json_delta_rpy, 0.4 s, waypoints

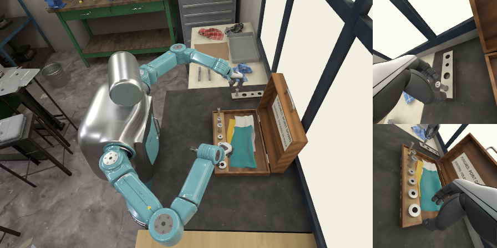R 493 -114 133, 0 0 -100, 64 77 0, 51, tips 15 14 125, 21 79 126, 4 80 126. L 595 377 116, 0 -1 -100, -80 -60 1, 36, tips 15 -21 125, 21 -72 125, 4 -72 125. Base. Camera 461 -613 1005, -13 63 -77, 99 5 -12

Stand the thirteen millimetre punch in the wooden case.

{"right": {"position": {"x": 0.0, "y": -0.2, "z": -0.4}, "thumb": {"thumb_x": 0.1, "thumb_y": -0.1, "thumb_z": 0.0}, "index": {"index_x": 0.0, "index_y": 0.2, "index_z": 0.0}, "middle": {"middle_x": 0.0, "middle_y": 0.1, "middle_z": 0.0}}, "left": {"position": {"x": 13.2, "y": 28.6, "z": -17.1}, "rotation": {"roll": 0.2, "pitch": 0.0, "yaw": 2.3}, "thumb": {"thumb_x": 0.2, "thumb_y": 0.0, "thumb_z": 0.0}, "index": {"index_x": 0.0, "index_y": 0.7, "index_z": 0.2}, "middle": {"middle_x": 0.0, "middle_y": 0.4, "middle_z": -0.3}}, "base": {"forward": -0.1, "left": -0.1, "turn_left": 0.0}}
